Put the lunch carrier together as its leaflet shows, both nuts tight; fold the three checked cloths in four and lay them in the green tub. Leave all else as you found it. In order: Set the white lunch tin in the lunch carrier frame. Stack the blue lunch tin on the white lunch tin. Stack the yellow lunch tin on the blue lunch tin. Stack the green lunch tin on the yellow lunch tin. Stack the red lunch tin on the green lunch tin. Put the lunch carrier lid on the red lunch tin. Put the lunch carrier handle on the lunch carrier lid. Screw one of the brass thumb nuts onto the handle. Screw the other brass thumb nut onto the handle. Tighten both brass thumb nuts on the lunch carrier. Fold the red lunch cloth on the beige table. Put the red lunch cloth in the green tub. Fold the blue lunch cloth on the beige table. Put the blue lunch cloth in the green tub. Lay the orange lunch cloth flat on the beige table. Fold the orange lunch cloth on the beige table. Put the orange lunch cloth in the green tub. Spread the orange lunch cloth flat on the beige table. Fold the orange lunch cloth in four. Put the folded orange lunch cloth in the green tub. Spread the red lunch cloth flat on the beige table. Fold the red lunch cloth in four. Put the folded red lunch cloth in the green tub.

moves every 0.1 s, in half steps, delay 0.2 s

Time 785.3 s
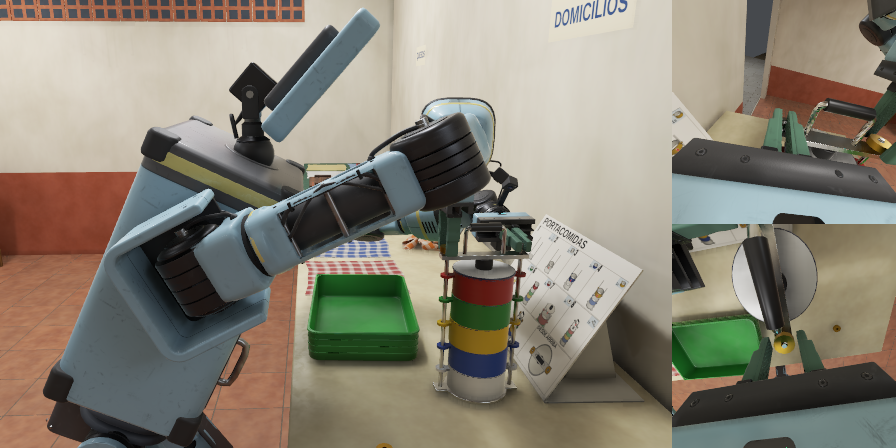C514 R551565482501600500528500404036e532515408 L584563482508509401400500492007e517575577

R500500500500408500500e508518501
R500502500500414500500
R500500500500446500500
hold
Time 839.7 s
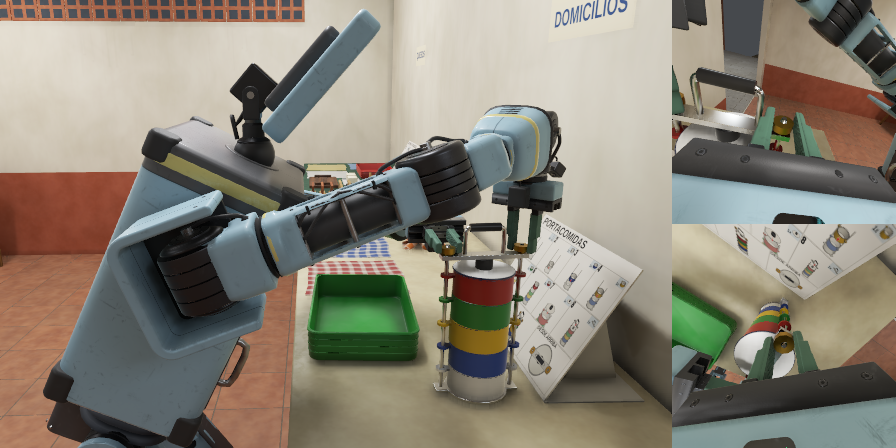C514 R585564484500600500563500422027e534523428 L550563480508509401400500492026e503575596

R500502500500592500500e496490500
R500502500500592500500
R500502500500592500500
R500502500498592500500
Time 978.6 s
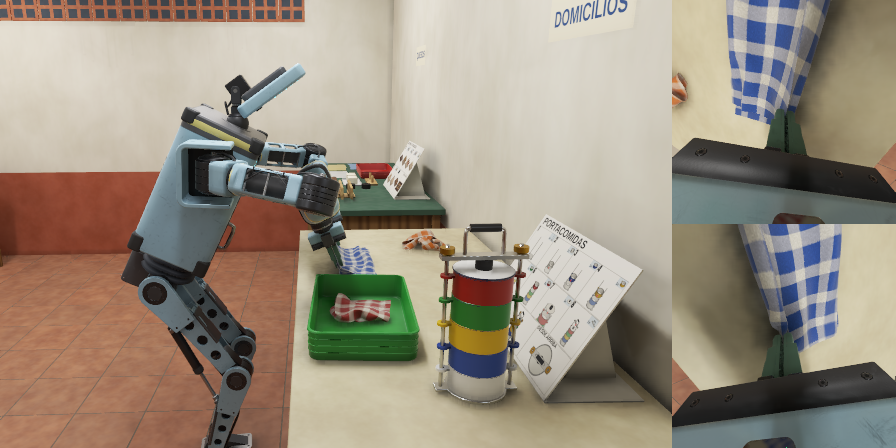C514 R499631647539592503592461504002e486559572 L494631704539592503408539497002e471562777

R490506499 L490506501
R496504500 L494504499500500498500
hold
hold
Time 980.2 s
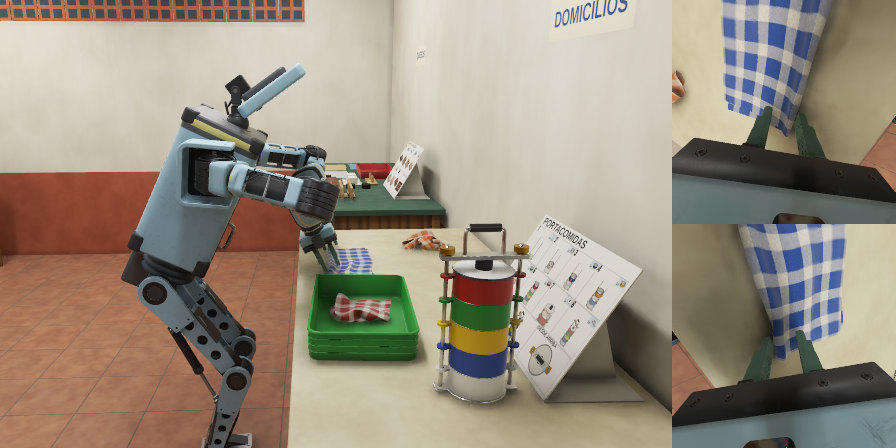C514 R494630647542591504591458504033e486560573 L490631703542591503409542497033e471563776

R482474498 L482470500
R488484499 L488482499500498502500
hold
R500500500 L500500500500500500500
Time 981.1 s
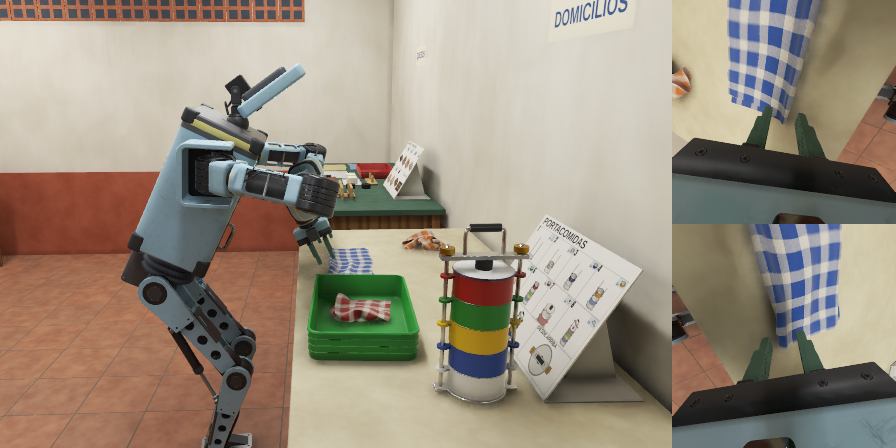C514 R490624647541591503591459503049e486557573 L486624703541591503409541496033e471559778

R503482510502518518500 L522468522494480521500
R510484515504522521500 L530466525492478523500
R512484517504524523500 L532466525494476523500
R512484517503524524500 L534466526493476525500
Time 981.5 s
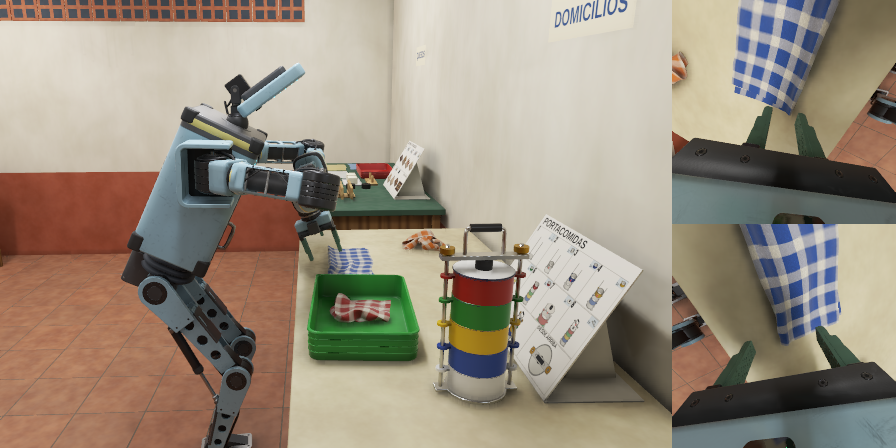C514 R490620648533594501594467494085e487554574 L488618707531595504406531485033e469556781

R512484517503524524500 L534466526493476525500
R510484517503524524500 L538470526492474521500e495482508
R512486519504526523500 L544474523492472517512
R512490519502528518500 L550482517491472509500
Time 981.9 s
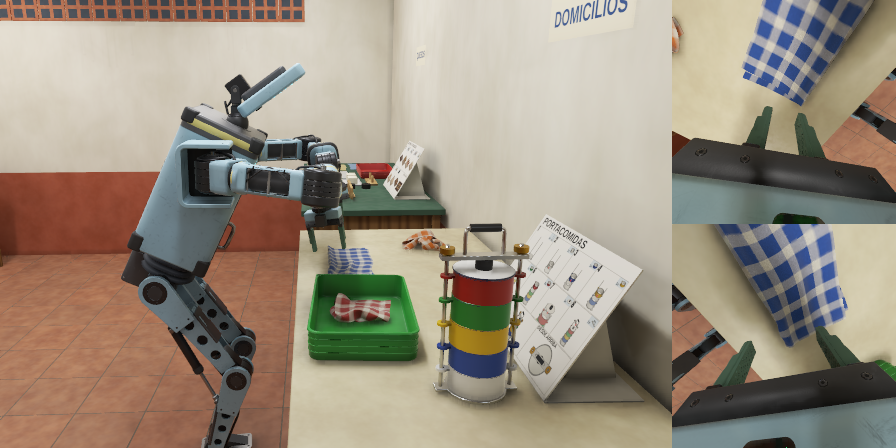C514 R493616652513599499595487473085e489553577 L496610713510600502407510464033e467551785

R512492519503528512500e506496517 L557488514492470501500
R512498519501530506500e508496521 L563496513493468493500
R514500522500534504500 L567500509493466489500
R514504524500534502500 L569502509493466489500
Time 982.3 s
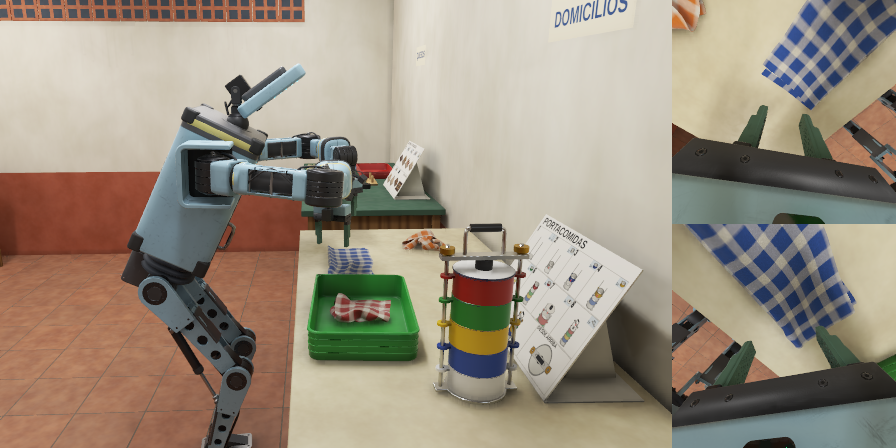C514 R495614656502600500590499456085e490553580 L506607717504600498416502446045e467551785

R514504524500534500500 L569500509493466487500
R512504521500534500500 L569502509493466487500
R514504522500534500500 L569500509491466489500e510500485
R514504522500534500500 L569500509491466489500
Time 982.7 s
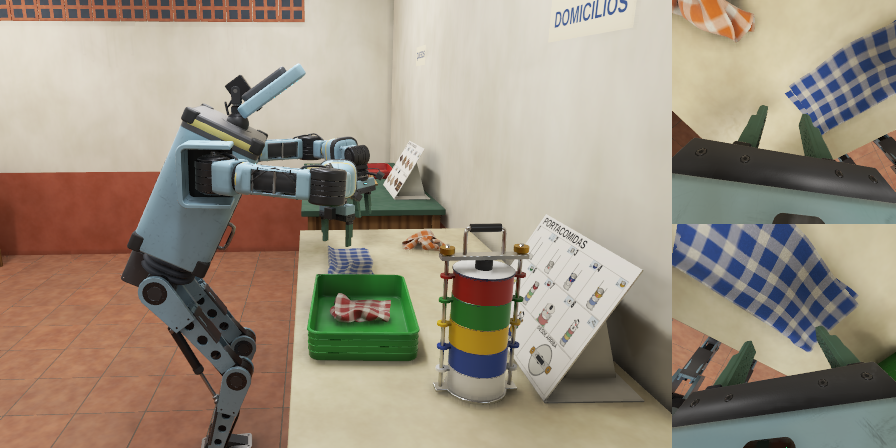C514 R498615661500600500575500434085e492554585 L521607719513599495433505426045e468552783

R514506522500536500500 L569500511493466487500
R512506523500534500500 L567500511493468487500
R512504523500534500500 L569500511493468487500
R514502524500534498500 L567502511493466489500
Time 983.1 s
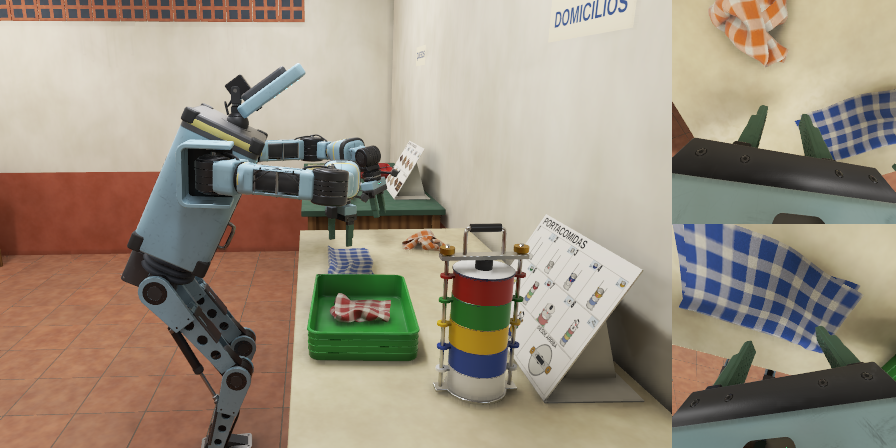C514 R501616666500600500555500417085e493555590 L537607721522597494454505411045e470553779

R514504522500534498500e505498525 L567500511493466489500
R512504523500534500500e504500521 L561500508493470489500
R514504522500534500500e504502521 L554500508495474489500
R512504519500530500500e502502516 L537500508497482492500
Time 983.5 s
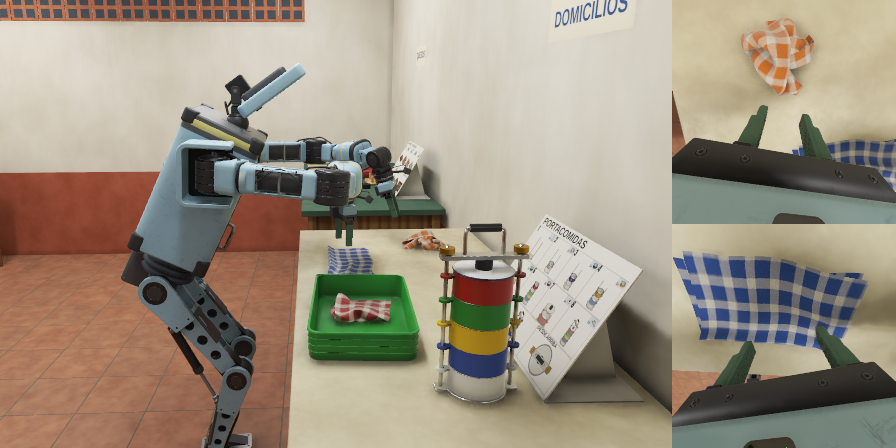C514 R503617671500600500532500405085e494556595 L552607723531595495478502402045e473555773

R508502517500526500500 L522500504496490496500
R507500513500518500500 L512498501498494498500
R503502506500510500500
R502502502 L500500500
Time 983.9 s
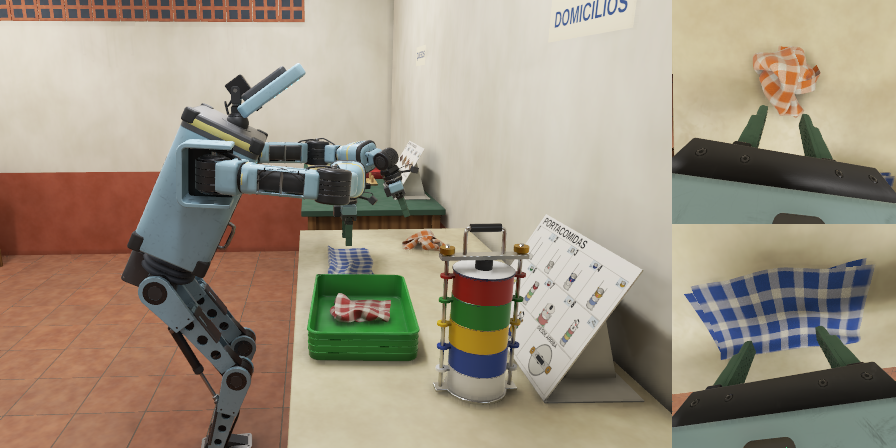C514 R506617676500600500507500400085e495557601 L561607725537593497493500400045e476555768

hold
hold
hold
R502504500
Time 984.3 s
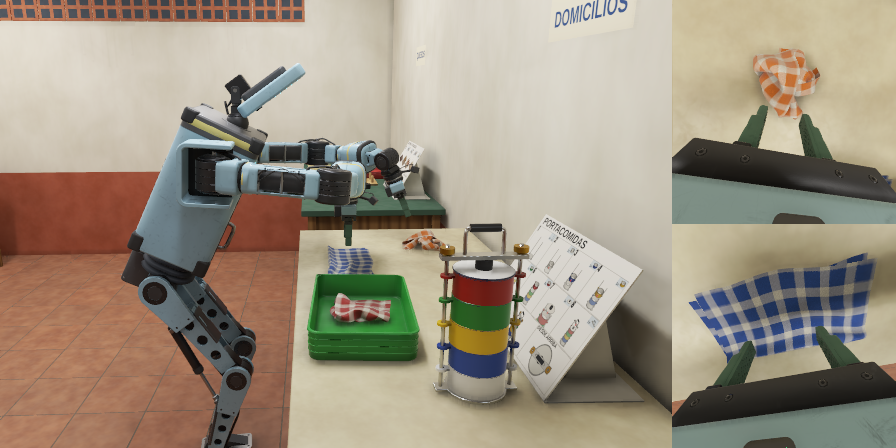C514 R506618676500600500504500400085e495557601 L561607725537593498494500400045e476555768

R502510500
R502520500
R502530498
R504538498
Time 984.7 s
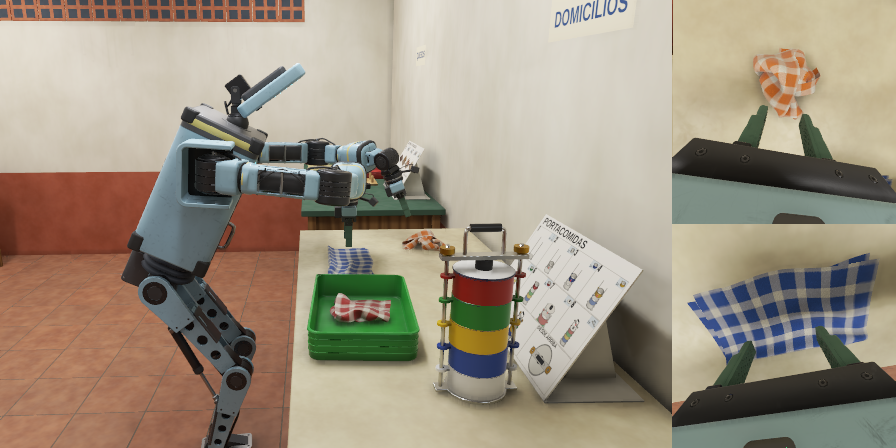C514 R507620676500600500505500400085e495558601 L561607725537593498494500400045e476555768

R506542499
R504540500
R502534500
R502530500
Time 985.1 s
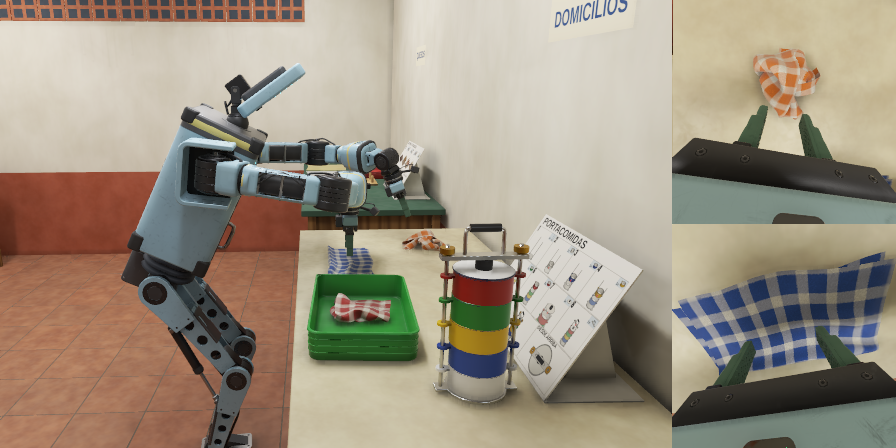C514 R508628676500600500505500400085e495562601 L561607725537593498494500400045e476555768

R502524500e500506500
R500518500
R500512500
R500508500
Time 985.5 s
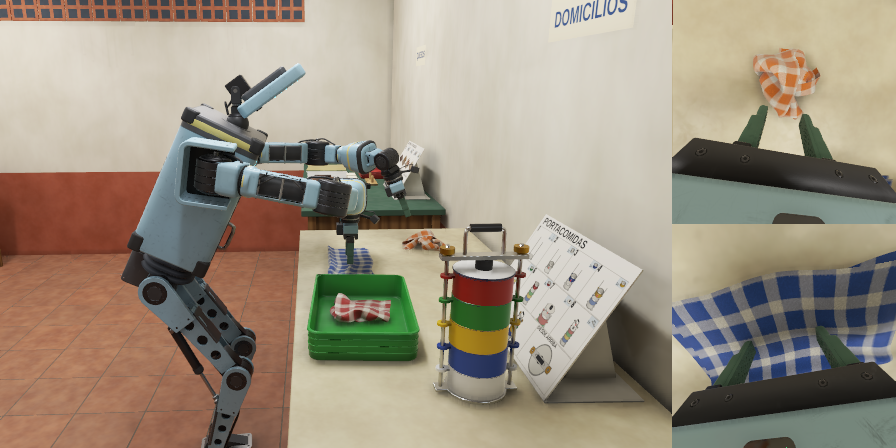C514 R508634676500600500505500400085e494565602 L561607725537593498494500400045e476555768

R500506500
hold
hold
R500502500
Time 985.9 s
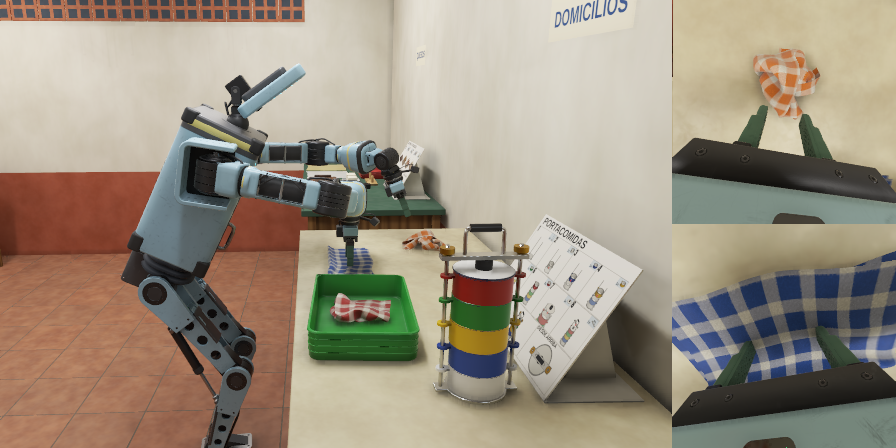C514 R508635676500600500505500400085e494566602 L561607725537593498494500400045e476555769

hold
hold
R500502500502500500490
R500502500502500500490
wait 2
R500504500500500500493
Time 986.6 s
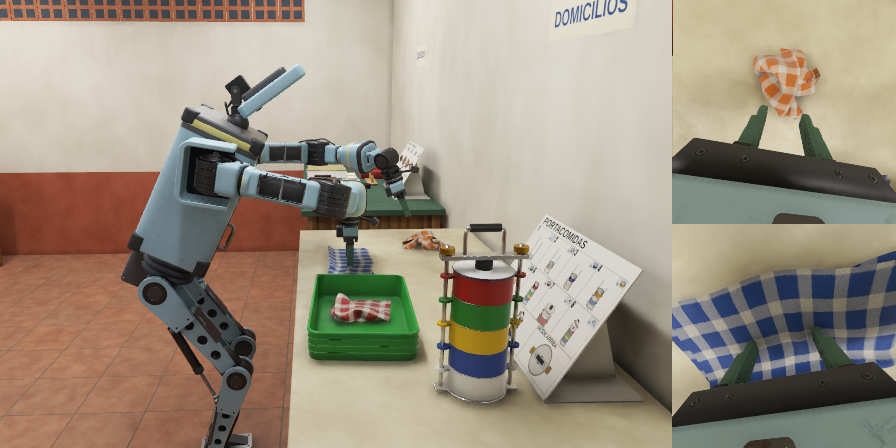C514 R508635676500600500505500400075e494566602 L561607725537593498494500400045e476555769

hold
hold
hold
R500502500500500500492
hold
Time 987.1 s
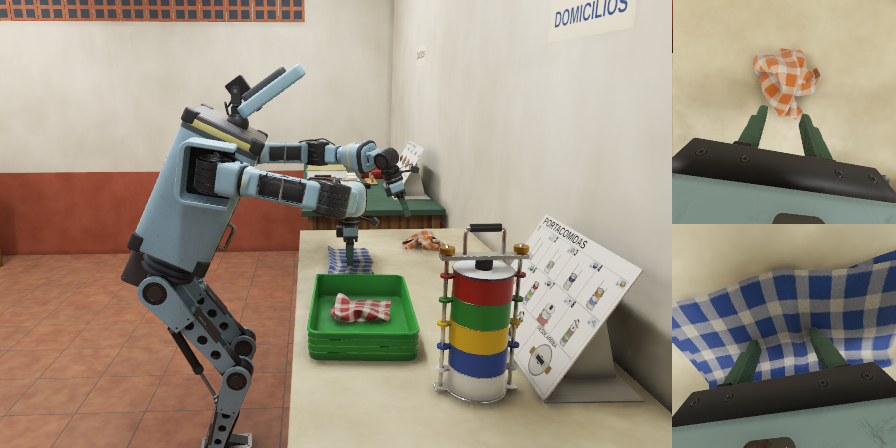C514 R508635676500600500505500400068e494566602 L561607725537593498494500400045e476555769

hold
hold
R500502500502500500493
hold
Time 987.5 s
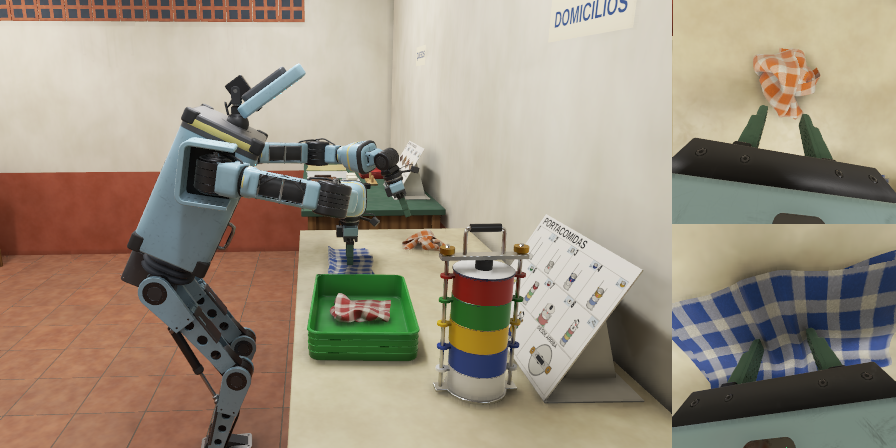C514 R508635676500600500505499400061e494566602 L561607725537593498494500400045e476555769

hold
hold
R500502502500498500492
hold
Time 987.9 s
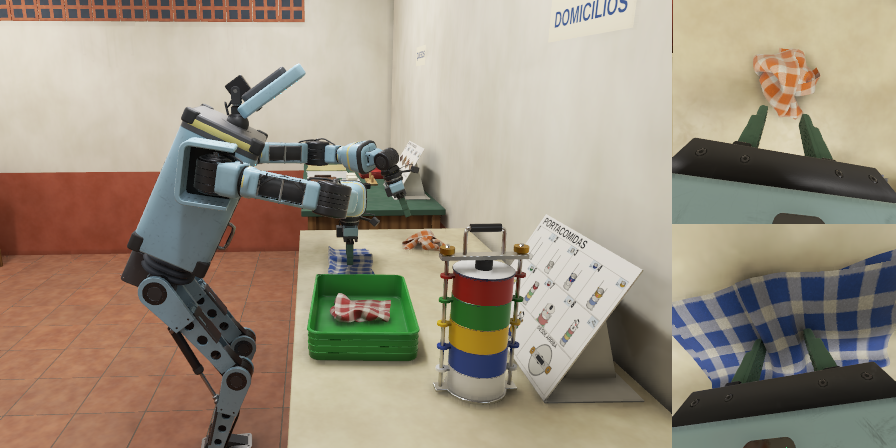C514 R508635676500600500505500400054e494566602 L561607725537593498494500400045e476555769

hold
hold
R498502500500500500492
hold
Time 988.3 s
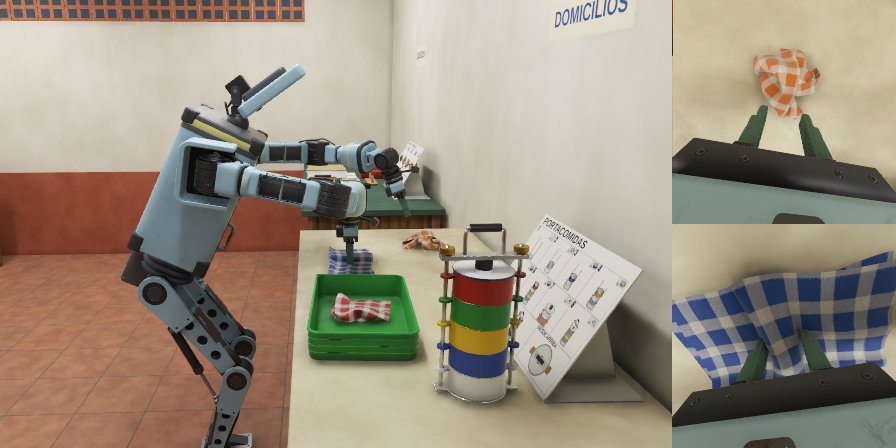C514 R508635676500600500505500400046e494566602 L561607725537593498494500400045e476555769

R500502500
hold
hold
R500502500500500502493
hold
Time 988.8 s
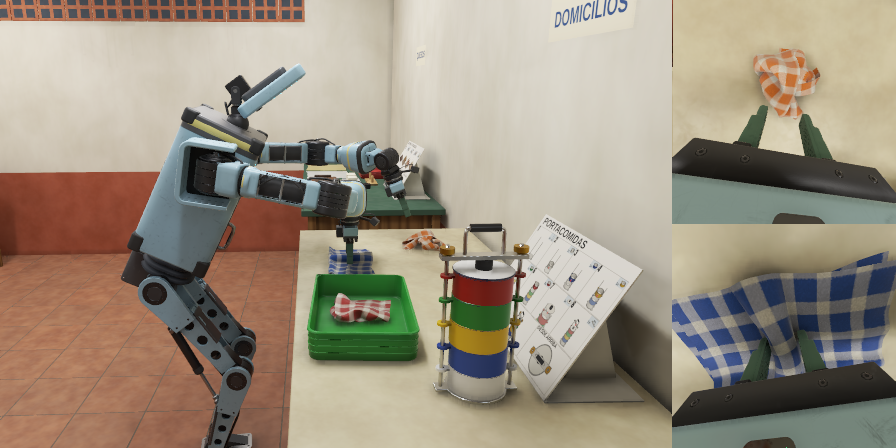C514 R508635676500600500505500400038e494566602 L561607725537593498494500400045e476555769

hold
hold
R500502500500500500492
hold
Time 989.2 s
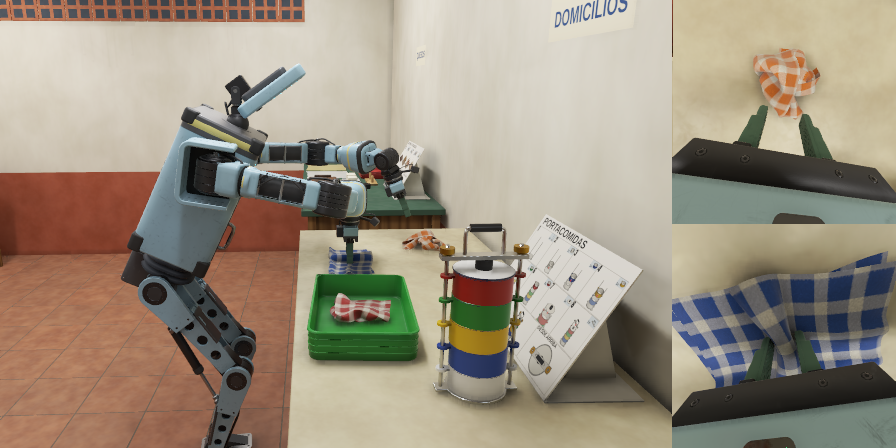C514 R508635676500600500505500400031e494566602 L561607725537593498494500400045e476555769

hold
hold
R500502500500500500492
hold
hold
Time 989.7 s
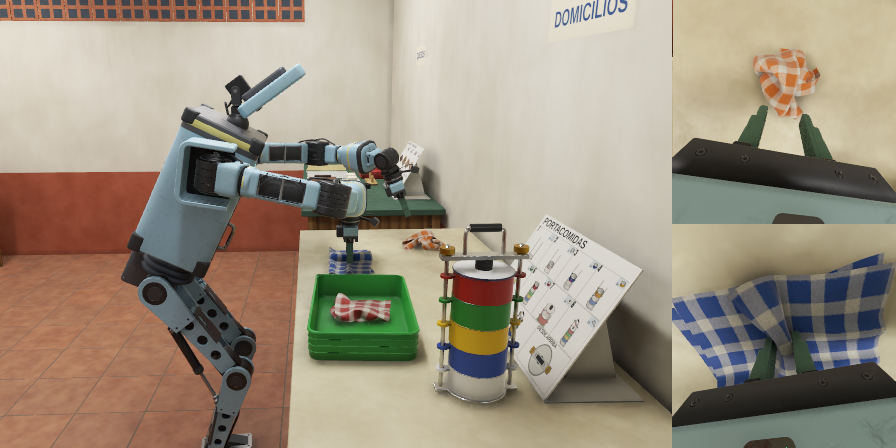C514 R508635676500600500505500400017e494566602 L561607725537593498494500400045e476555769

hold
R500502500500500500494
hold
R500502500500500500494
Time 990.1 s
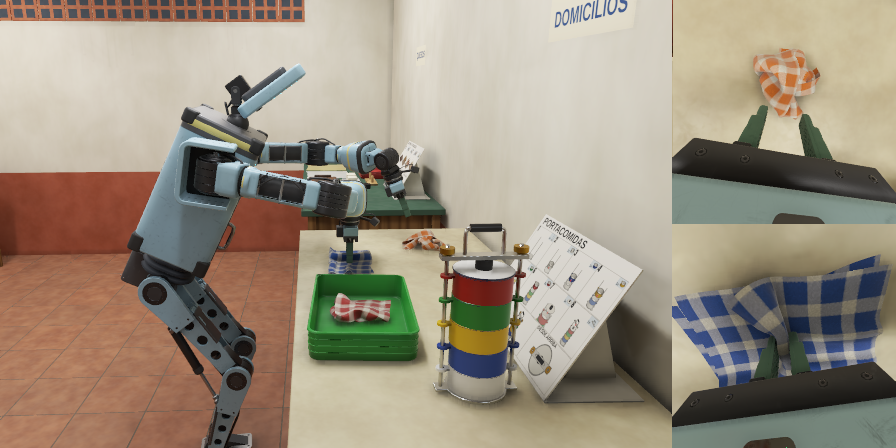C514 R508635676500600500505500400012e494566602 L561607725537593498494500400045e476555769

R500502500500500500494
R500502498500500500495
R500502498500500500495
hold
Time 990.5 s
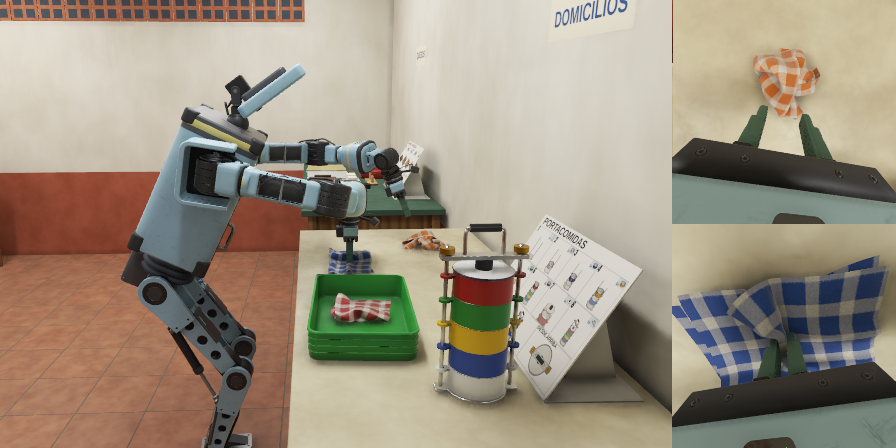C514 R508635676500600500505500400004e494566602 L561607725537593498494500400045e476555769

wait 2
R500498500500500500490
R500492500
R500482500
R500474500
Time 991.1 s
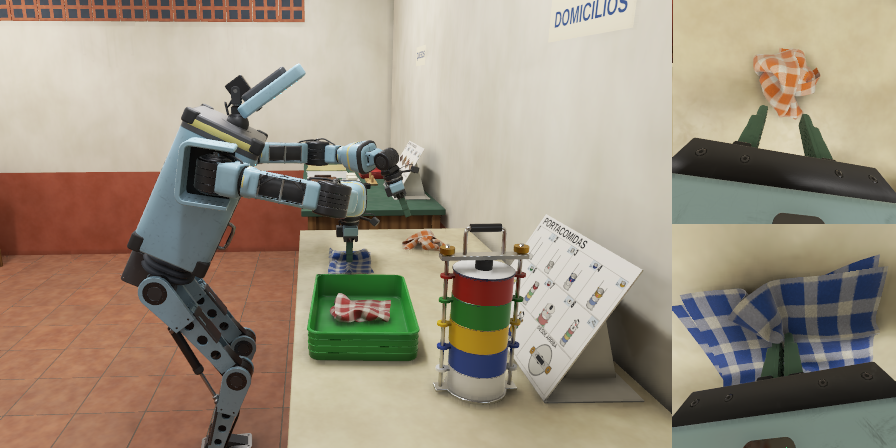C514 R508635676500600500505500400004e494566602 L561607725537593498494500400045e476555769

R500466500
R500460500
R500458500
R500460500e502472498
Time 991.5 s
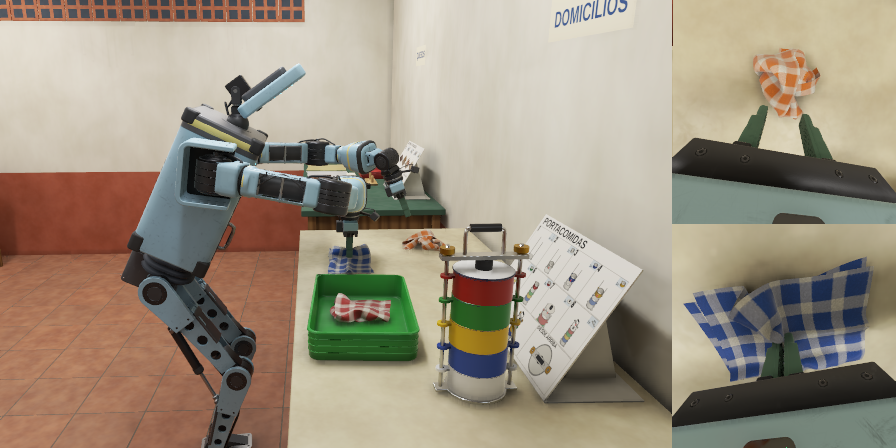C514 R508629676500600500505500400004e495562601 L561607725537593498494500400045e476555769

R500458500
R502460500
R500460500
R500460500
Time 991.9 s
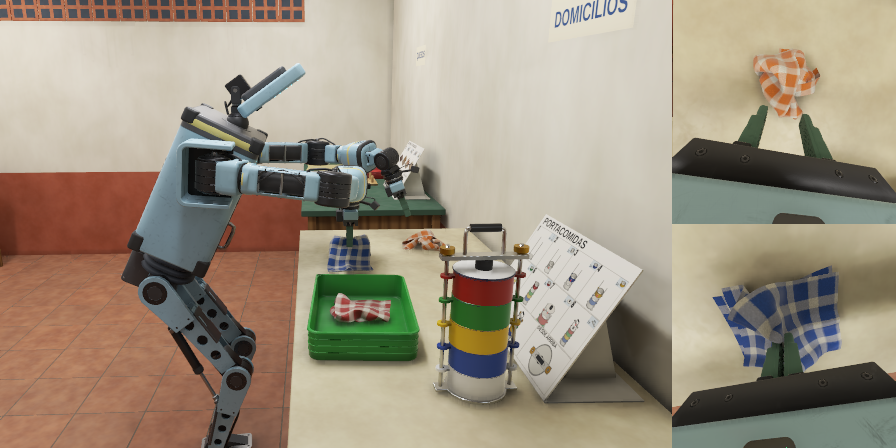C514 R508620676500600500505500400004e495557601 L561607725537593498494500400045e476555768

R500458500
R502458498
R501460492
R501460488
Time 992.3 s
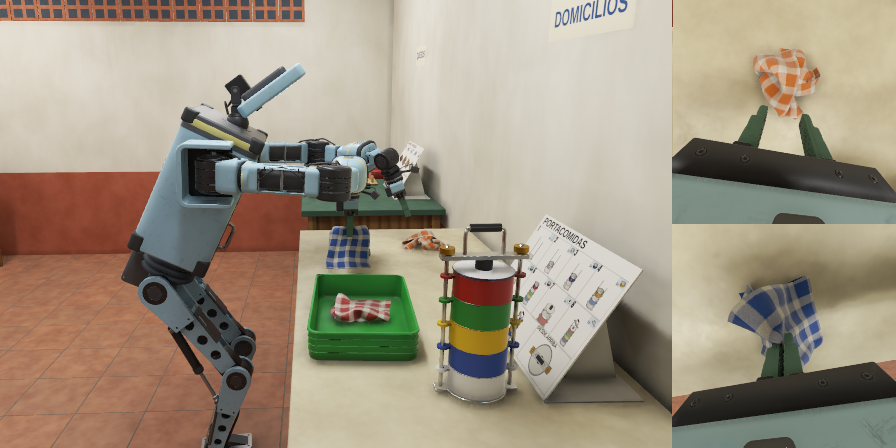C514 R508612676500600500505500400004e495554601 L561607725537593498494500400045e476555768

R502460476
R504458466
R505458456e490472457
R503458450
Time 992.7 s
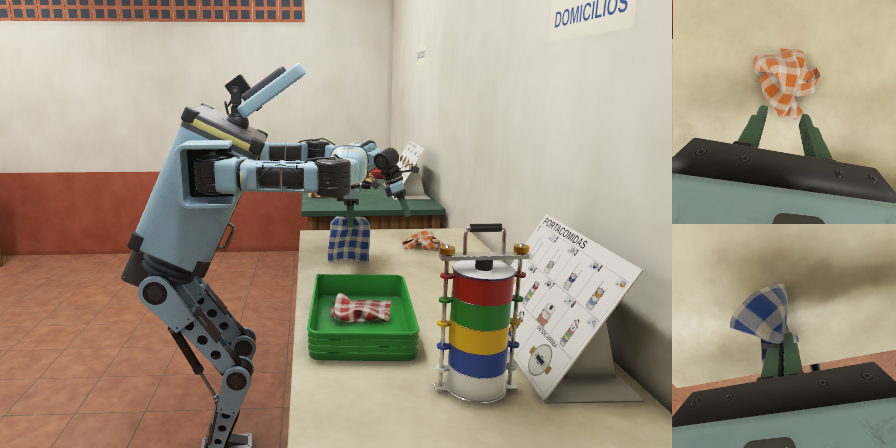C514 R508602672500600500505500400004e494549596 L561607725537593498494500400045e476555768

R503458448
R503458448
R506458446
R506462442
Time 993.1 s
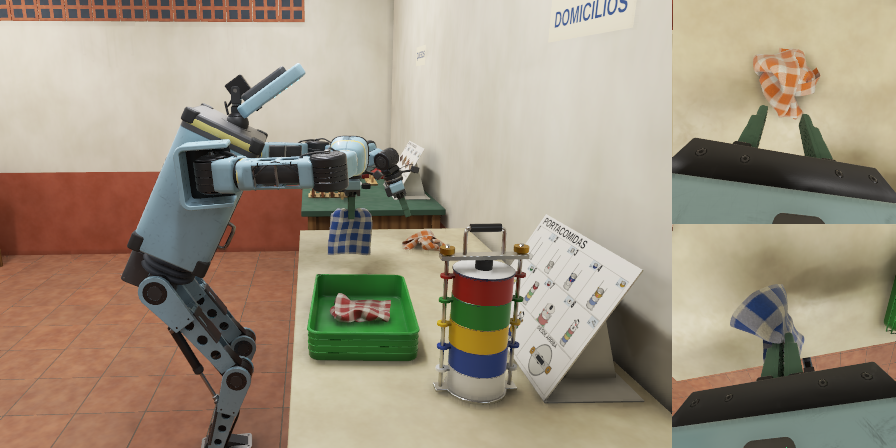C514 R509592661500600500505500400004e492544585 L561607725537593498494500400045e476555768

R505470436
R505478428
R506488418500502500500e465494434
R505494412
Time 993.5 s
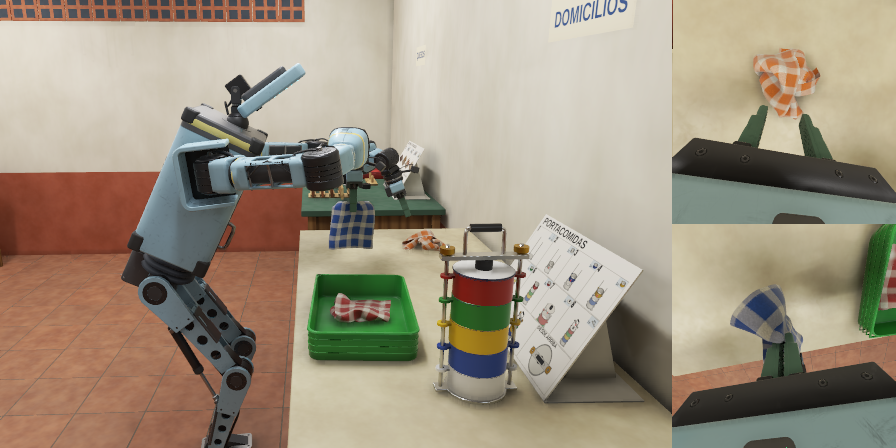C514 R510585648500600500505500400004e487542574 L561607725537593498494500400045e476555768

R505498410498502500500
R505498410
R505498410500502500500
R505498410
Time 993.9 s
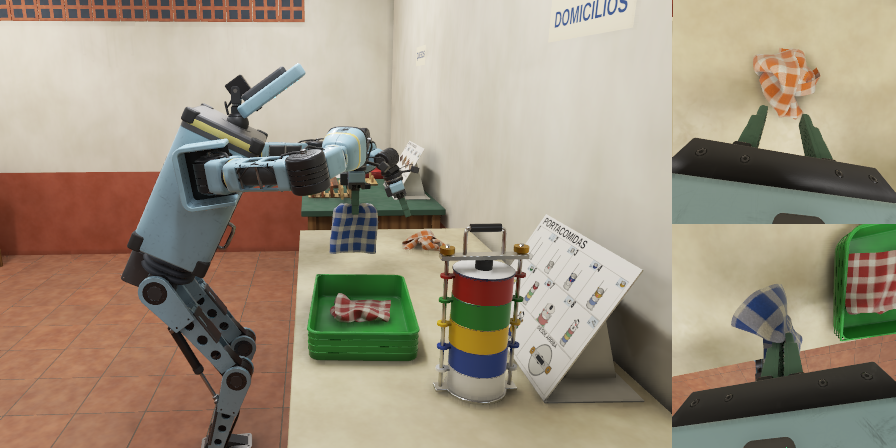C514 R511583631500600500504500400004e480542562 L561607725537593498494500400045e476555768

R505500410
R507498410498502500500e450502455
R507498410e450500459
R506498408500502500500e448502460
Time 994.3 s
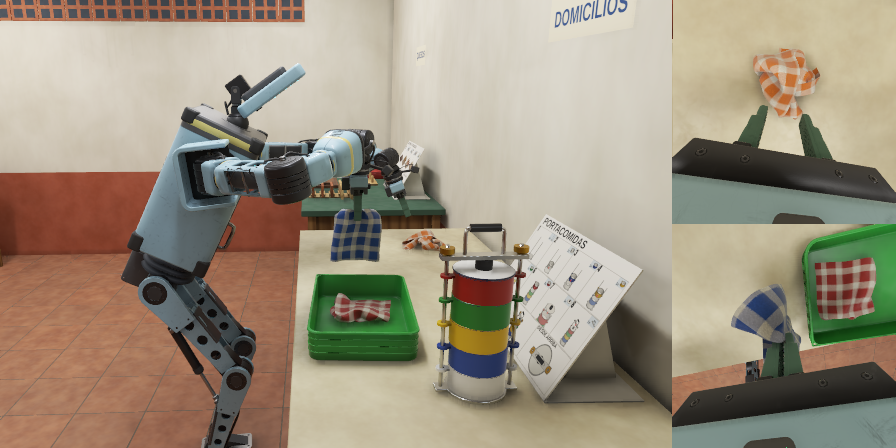C514 R512583609500600501503501400004e466544547 L561607725537593498494500400045e476555768

R506498408
R507498410498502500500
R505500412
R503502416498502500500
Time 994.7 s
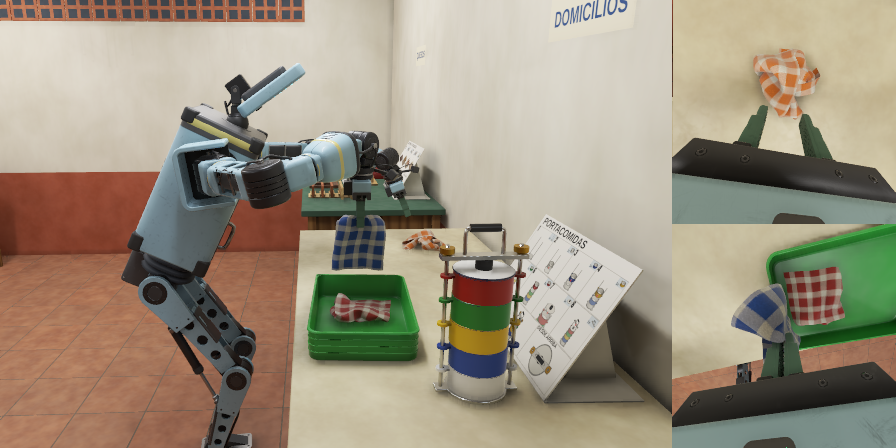C514 R514583589500600501502501400004e456545540 L561607725537593498494500400045e476555768

R502504420498502500500
R502504426
R501506430496500500500
R499506432494500499500
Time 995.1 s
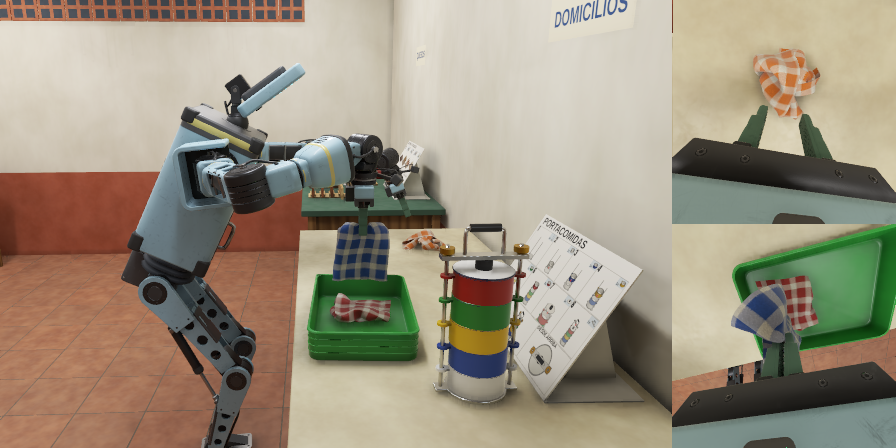C514 R514583571500600499501499400004e448547536 L561607725537593498494500400045e476555768

R499508434494502499500
R499508434
R499508434496502500500
R499506432494500499500
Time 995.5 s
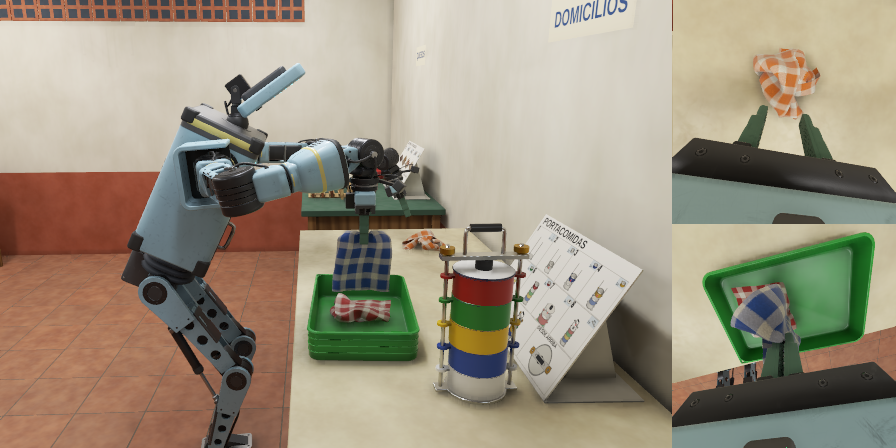C514 R514585558500600497500497400004e444547534 L561607725537593498494500400045e476555768

R499506432
R499508434496502500500
R500512438494502499500
R500514444494500499500
